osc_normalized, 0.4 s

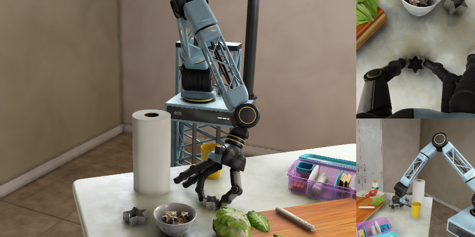R 711 244 26, 53 -22 -82, -31 -95 5, 47, tips 0 -37 176, 30 123 158, 0 34 177, -30 123 158. Camera 1866 523 658, -90 -31 -30, -33 94 1

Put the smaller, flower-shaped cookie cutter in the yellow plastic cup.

[0.001, 0.001, -0.012, 0.000, 0.000, 0.000, 0.33, 0.000, -0.021, 0.001, 0.000, 0.003, -0.009, 0.000, 0.009, 0.012, 0.000, 0.003, -0.009]
